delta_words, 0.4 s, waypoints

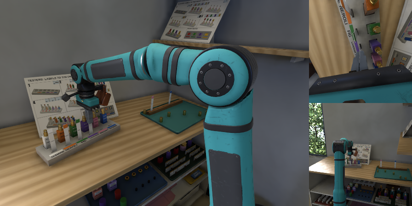R -284 382 669, 0 100 1, -80 0 60, 0. Camera 488, 2 38 92, 100 -5 0

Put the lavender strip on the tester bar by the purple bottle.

R left 1 down 11 tipaway 0
